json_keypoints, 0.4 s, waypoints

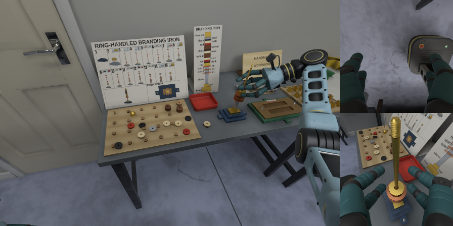R 569 -402 942, 31 79 -53, 93 -37 0, 39, tips 19 -28 131, 19 28 131, -19 28 131, -19 -28 131. L 251 369 789, 0 0 -100, 0 -100 0, 112, tips 19 66 131, 19 -66 131, -19 -66 131, -19 66 131. Base. Head -12 45. Camera 132 -17 1303, 69 -15 -71, -21 -98 0
{"right": {"points": [531.0, -496.6, 1005.1, 541.0, -390.9, 941.9, 596.2, -412.6, 942.1], "thumb": [18.6, -27.5, 131.3], "index": [18.6, 28.0, 131.3], "middle": [-18.6, 28.1, 131.0], "ring": [-18.6, -27.9, 131.2]}, "left": {"points": [251.1, 369.2, 908.7, 250.9, 303.3, 788.7, 250.9, 435.0, 788.6], "thumb": [18.6, 66.1, 131.0], "index": [18.6, -66.1, 131.0], "middle": [-18.6, -66.1, 131.0], "ring": [-18.6, 66.1, 131.0]}, "base": [0.0, 0.0, 0.000], "head": [-0.208, 0.784]}

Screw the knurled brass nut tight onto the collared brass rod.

{"right": {"points": [530.9, -497.9, 1005.8, 544.1, -393.6, 942.4, 592.4, -412.5, 942.5], "thumb": [18.6, -23.5, 131.3], "index": [18.6, 23.9, 131.3], "middle": [-18.6, 19.1, 131.0], "ring": [-18.6, -18.9, 131.2]}, "base": [0.0, 0.0, 0.001]}
